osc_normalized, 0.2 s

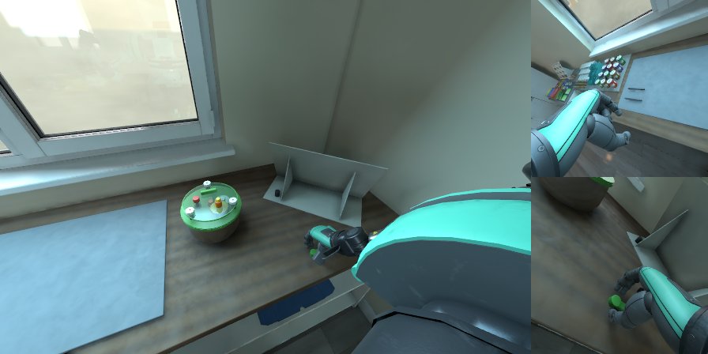R 291 -407 23, 4 -2 -100, 98 -20 4, 36, tips 15 21 124, 24 72 125, 6 72 126, -10 40 66, -22 39 60. L 389 428 352, 0 -1 -100, -86 -51 1, 21, tips 15 -22 125, 15 -72 125, 7 -43 74, -10 -40 66, -22 -39 60. Base. Head -35 35. Camera 96 -50 611, 64 -47 -61, -57 -82 3

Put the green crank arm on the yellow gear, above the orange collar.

[-0.003, 0.004, -0.031, 0.000, 0.000, 0.000, 0.25, 0.000, 0.000, 0.000, 0.000, 0.000, 0.000, 0.000, 0.000, 0.000, 0.000, 0.000, 0.000, 0.000, 0.000, 0.000, 0.000, 0.000, 0.000, 0.000, 0.000, 0.000, 0.58, 0.000, 0.000, 0.000, 0.000, 0.000, 0.000, 0.000, 0.000, 0.000, 0.000, 0.000, 0.000, 0.000, 0.000, 0.000, 0.000, 0.000, 0.000, 0.000, 0.000]
